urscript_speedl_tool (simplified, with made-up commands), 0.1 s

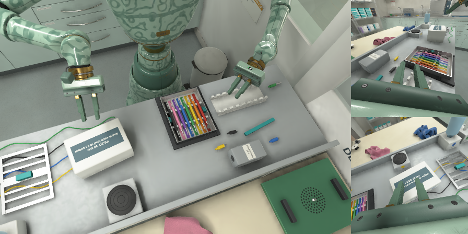R -224 682 320, 13 67 -73, -99 0 -17, 30. L 267 768 473, -60 31 -74, -69 26 67, 23. Base. Camera 1760, 5 90 43, 100 -6 0

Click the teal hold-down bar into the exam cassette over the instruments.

right: speedl(in_tool([0.000, 0.000, 0.000, 0.00, 0.00, 0.00]), a=5)
right: rq_move(186)
left: speedl(in_tool([-0.077, -0.071, -0.059, -0.55, -0.40, 0.12]), a=5)
left: rq_move(201)
set_base([0.000, 0.000, 0.00])
